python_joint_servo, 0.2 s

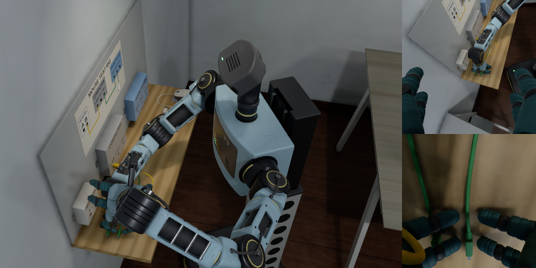R joints 46 6 -57 76 42 -95 -103, 486 0 -5, 2 5 -100, -91 41 0, 18, tips 19 -17 109, 19 17 109, -19 17 109, -19 -17 109. L joints 107 52 -58 70 -51 105 -153, 474 229 509, 7 -74 -67, -94 17 -29, 112, tips 19 66 131, 19 -66 131, -19 -66 131, -19 66 131. Torso joints 682. Base. Camera 505 857 1338, -24 -66 -72, -95 31 3
right.servo_j([0.809, 0.108, -1.002, 1.326, 0.728, -1.666, -1.798])
right.gripper.move(0.018)
right.move_thumb(0.019, -0.017, 0.109)
right.move_index(0.019, 0.017, 0.109)
right.move_middle(-0.019, 0.017, 0.109)
right.move_ring(-0.019, -0.017, 0.109)
left.servo_j([1.876, 0.900, -1.018, 1.230, -0.896, 1.838, -2.671])
left.gripper.move(0.112)
left.move_thumb(0.019, 0.066, 0.131)
left.move_index(0.019, -0.066, 0.131)
left.move_middle(-0.019, -0.066, 0.131)
left.move_ring(-0.019, 0.066, 0.131)
torso.move(0.682)
base.move(0.000, 0.000, 0.000)

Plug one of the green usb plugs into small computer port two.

right.servo_j([0.809, 0.107, -1.001, 1.322, 0.729, -1.665, -1.800])
right.gripper.move(0.009)
right.move_thumb(0.019, -0.012, 0.109)
right.move_index(0.019, 0.012, 0.109)
right.move_middle(-0.019, 0.012, 0.109)
right.move_ring(-0.019, -0.012, 0.110)
left.servo_j([1.876, 0.899, -1.018, 1.228, -0.897, 1.838, -2.671])
